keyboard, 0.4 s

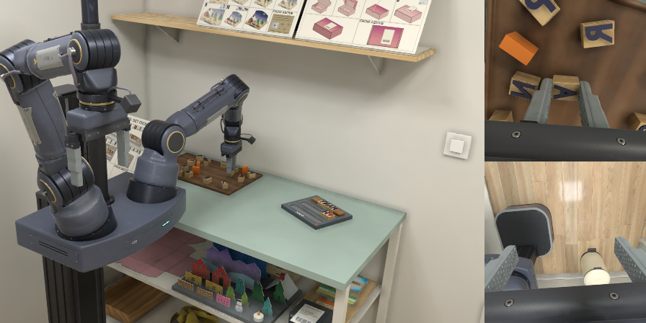R -248 391 944, 0 100 0, -51 0 -86, 110. L -8 857 2123, 0 100 -1, -40 0 -92, 29. Base. Camera 892, 2 36 93, 100 -5 0

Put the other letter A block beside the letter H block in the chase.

L> d8 r36 s8 q4 x8
